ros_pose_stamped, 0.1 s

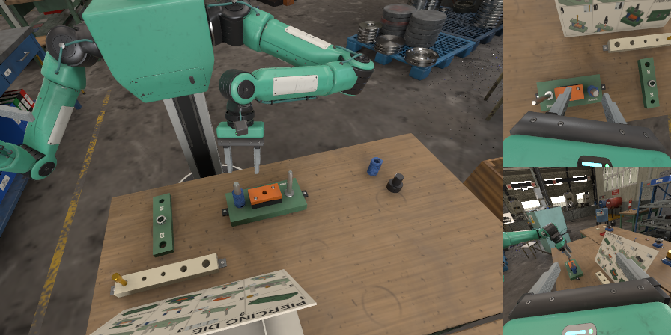R 500 -273 418, 37 91 -16, 93 -38 2, 110. L 514 168 201, 32 -10 -94, -30 -95 0, 60. Base. Camera 963 132 697, -67 9 -74, 21 97 -8
right_pose: {position: {x: 0.5000, y: -0.2733, z: 0.4180}, orientation: {x: -0.629, y: -0.430, z: -0.541, w: 0.356}}
right_gripper: {position: 0.1100}
left_pose: {position: {x: 0.5135, y: 0.1677, z: 0.2006}, orientation: {x: 0.974, y: -0.148, z: 0.170, w: 0.027}}
left_gripper: {position: 0.0597}
base: {forward: 0.0000, left: 0.0000, turn_left: 0.000}

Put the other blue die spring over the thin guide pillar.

right_pose: {position: {x: 0.5001, y: -0.2731, z: 0.4181}, orientation: {x: -0.629, y: -0.431, z: -0.541, w: 0.355}}
left_pose: {position: {x: 0.5239, y: 0.2095, z: 0.2298}, orientation: {x: 0.979, y: -0.114, z: 0.170, w: 0.021}}
base: {forward: 0.0000, left: -0.0001, turn_left: 0.000}
